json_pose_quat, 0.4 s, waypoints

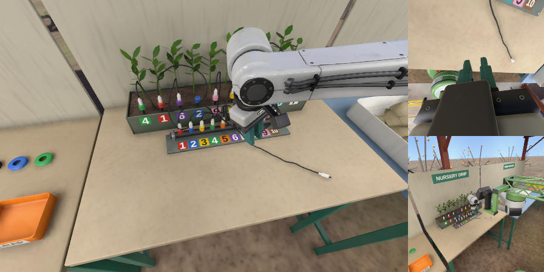R 782 -13 180, -5 -25 -97, 43 -88 20, 19. Base. Head -12 50. Camera 518 179 537, 63 -13 -77, -21 -98 0
{"arm": {"position": [0.782, -0.013, 0.180], "rotation": [0.116, 0.969, 0.214, -0.050], "gripper": 0.019}, "base": [0.000, 0.000, 0.000], "head": [-0.209, 0.872]}

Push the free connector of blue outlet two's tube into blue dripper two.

{"arm": {"position": [0.760, -0.127, 0.131], "rotation": [0.168, 0.900, 0.319, -0.246]}}
